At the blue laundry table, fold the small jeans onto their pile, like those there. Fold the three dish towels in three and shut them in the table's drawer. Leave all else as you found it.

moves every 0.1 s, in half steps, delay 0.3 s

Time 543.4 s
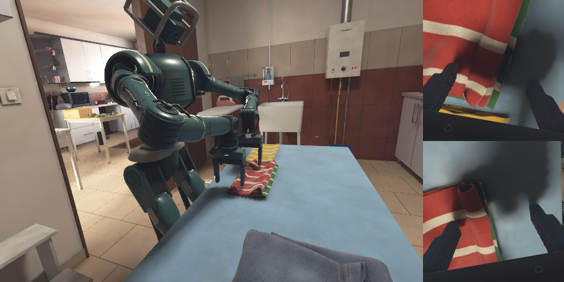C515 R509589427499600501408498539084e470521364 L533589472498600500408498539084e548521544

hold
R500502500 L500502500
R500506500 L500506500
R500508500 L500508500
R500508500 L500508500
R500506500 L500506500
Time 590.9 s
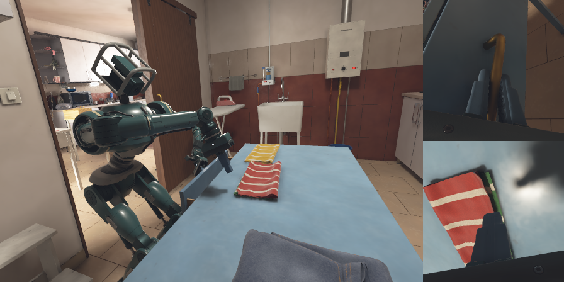C515 R510577426539591483417542536000e424527398 L477619509520528406457589517012e463562621

L464504519
L464504519
L464504519
L464504519
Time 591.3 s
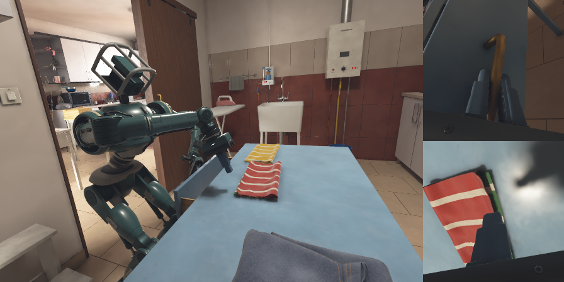C515 R510577426539591483417542536000e423527398 L470619511520528406457589517012e460561623

L464504519
L464504521
L464504521
L468504518
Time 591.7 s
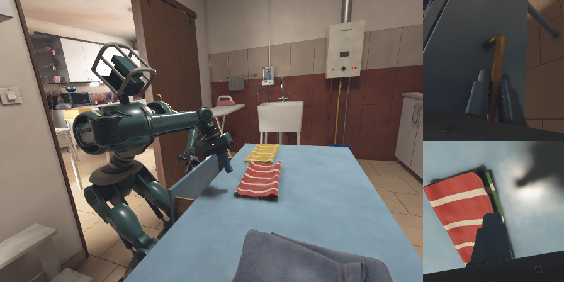C515 R510577426539591483417542536000e423527398 L464619514520528406457589517012e458560625

L470504517
L474506516
L479506514
L487506512
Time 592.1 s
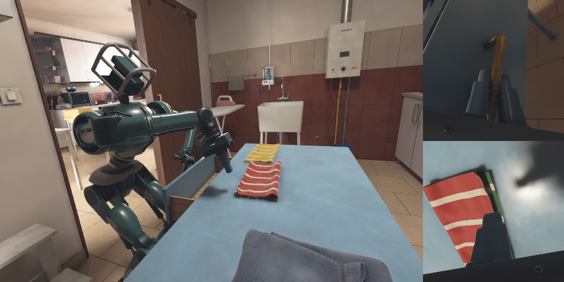C515 R510577426539591483417542536000e424527398 L458619516520528406457589517012e457559626

hold
hold
L494506508
L491504511
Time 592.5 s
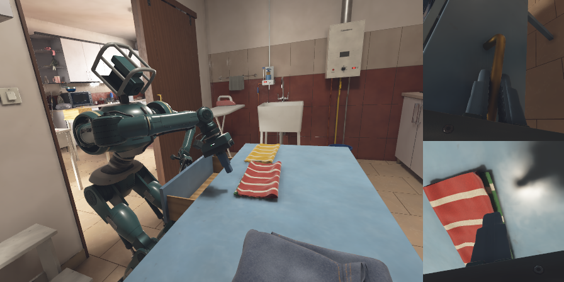C515 R510577426539591483417542536000e423527398 L456619517520528406457589517012e456559627

L485504513
L484504511502500501500
L484504511
L484504511
L483504511
